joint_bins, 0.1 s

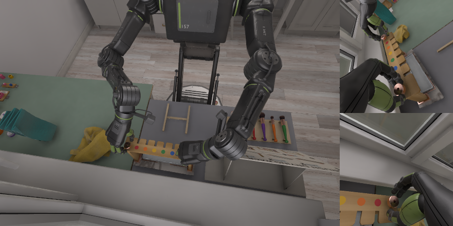R joints 65 25 -53 80 28 -93 60, 633 -191 219, 0 0 -100, 91 -41 0, 33, tips 14 22 124, 24 71 125, 6 70 125, -10 40 62, -22 40 56. L joints 84 8 -79 30 112 -76 -70, 631 53 215, 0 0 -100, -6 100 0, 19, tips 15 -27 124, 25 -60 126, 7 -61 125, -10 -43 56, -22 -42 51. Torso joints 432. Base. Camera 819 71 871, -46 -17 -87, -20 98 -8

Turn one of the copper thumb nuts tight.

126 135 131 130 145 144 96 89 128 128 128 128 128 128 128 128 128 128 128 128 128 128 129 128 128 128 128 128 128 128 10 128 128 128 128 128 128 128 128 128 128 128 128 128 128 128 128 128 128 128
